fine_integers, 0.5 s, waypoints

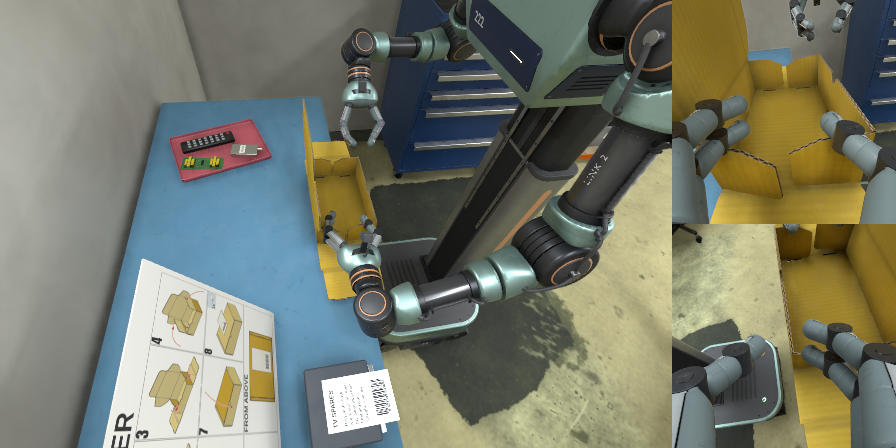R 296 -124 115, 5 77 -63, 99 -10 -5, 29, tips 0 -23 146, 12 23 147, -12 22 147. L 374 98 77, -1 -99 -15, -99 3 -14, 58, tips 0 38 145, 12 -37 146, -12 -36 147. Base. Camera 516 517 662, -15 -57 -81, -98 18 6
29609,-12397,11487,-17996,-15864,-8050,2868,0,-2335,14551,1151,2285,14696,-1152,2200,14711,37441,9818,7735,12301,-14353,12258,5762,0,3834,14532,1151,-3667,14631,-1151,-3611,14732,0,0,0

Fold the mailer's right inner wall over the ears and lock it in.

26645,-19557,8911,-20435,-12821,-10776,2941,0,-2369,14547,1152,2340,14691,-1151,2256,14707,37057,9897,6561,12376,-14401,12158,6735,0,4757,14479,1151,-3702,14635,-1152,-3711,14632,-9,23,1
